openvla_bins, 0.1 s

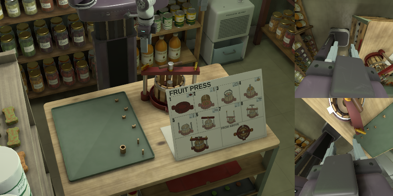R -5 -232 1729, 1 72 69, -25 67 -70, 54. L 277 -467 1984, -2 72 69, 20 68 -71, 38. Base. Camera 2173, 1 -72 -69

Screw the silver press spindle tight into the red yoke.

120 123 131 128 128 128 147 128 128 128 128 128 128 102 128 128 128
